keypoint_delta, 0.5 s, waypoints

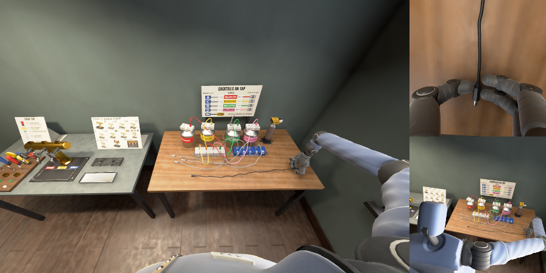R 725 968 610, 1 100 0, -3 0 100, 13, tips 0 -19 159, 15 16 160, -15 16 160. Base. Camera 970, 0 70 72, 100 1 0

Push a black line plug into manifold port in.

R500501500499501505499501496t500499500i500491500m500500500 B500500500
